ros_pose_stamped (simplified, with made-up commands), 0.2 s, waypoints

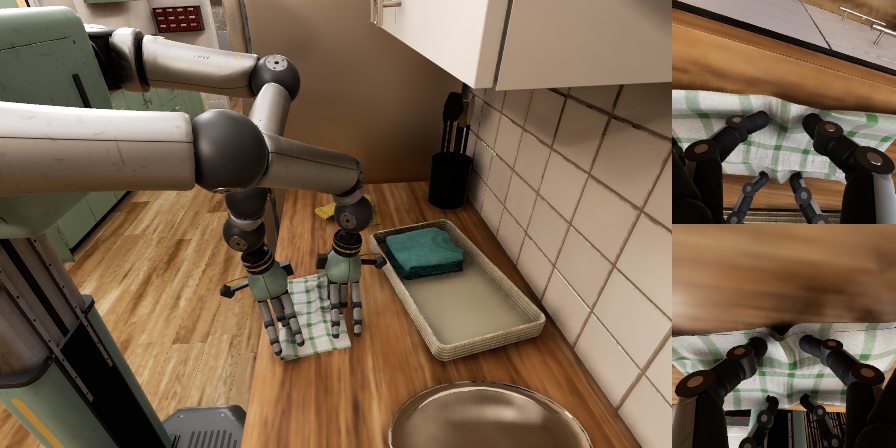R 512 58 928, -21 -4 -98, 21 -98 -1, 27, tips 0 -24 145, 23 102 129, 0 21 146, -23 102 130. L 401 33 928, 19 5 -98, -21 98 1, 28, tips 0 25 145, 23 -102 129, 0 -20 146, -23 -98 133. Base. Camera 524 -529 1524, 0 84 -55, 100 -3 -4
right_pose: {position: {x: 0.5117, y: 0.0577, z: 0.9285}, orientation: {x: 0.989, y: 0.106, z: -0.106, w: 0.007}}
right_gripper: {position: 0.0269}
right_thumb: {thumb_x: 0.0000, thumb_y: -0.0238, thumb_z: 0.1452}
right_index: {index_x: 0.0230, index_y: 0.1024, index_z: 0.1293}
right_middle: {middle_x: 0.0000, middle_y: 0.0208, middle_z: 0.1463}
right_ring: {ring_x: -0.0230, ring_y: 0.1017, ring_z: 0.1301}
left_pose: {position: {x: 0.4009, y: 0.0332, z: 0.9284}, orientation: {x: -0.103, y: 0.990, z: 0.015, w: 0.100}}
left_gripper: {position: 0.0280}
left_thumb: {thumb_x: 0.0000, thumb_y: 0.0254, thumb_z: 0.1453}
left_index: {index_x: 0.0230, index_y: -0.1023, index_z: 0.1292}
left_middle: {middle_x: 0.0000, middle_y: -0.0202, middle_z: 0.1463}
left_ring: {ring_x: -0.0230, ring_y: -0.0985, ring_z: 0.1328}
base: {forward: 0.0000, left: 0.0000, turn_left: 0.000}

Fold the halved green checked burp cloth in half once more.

right_pose: {position: {x: 0.5117, y: 0.0560, z: 0.9255}, orientation: {x: 0.989, y: 0.105, z: -0.106, w: 0.009}}
right_gripper: {position: 0.0084}
right_thumb: {thumb_x: 0.0000, thumb_y: -0.0182, thumb_z: 0.1452}
right_index: {index_x: 0.0230, index_y: 0.1023, index_z: 0.1294}
right_middle: {middle_x: 0.0000, middle_y: 0.0168, middle_z: 0.1468}
right_ring: {ring_x: -0.0230, ring_y: 0.1027, ring_z: 0.1290}
left_pose: {position: {x: 0.4015, y: 0.0320, z: 0.9262}, orientation: {x: -0.104, y: 0.990, z: 0.012, w: 0.100}}
left_gripper: {position: 0.0188}
left_thumb: {thumb_x: 0.0000, thumb_y: 0.0196, thumb_z: 0.1447}
left_index: {index_x: 0.0230, index_y: -0.1029, index_z: 0.1286}
left_middle: {middle_x: 0.0000, middle_y: -0.0158, middle_z: 0.1468}
left_ring: {ring_x: -0.0230, ring_y: -0.1022, ring_z: 0.1294}
base: {forward: 0.0000, left: -0.0001, turn_left: 0.000}
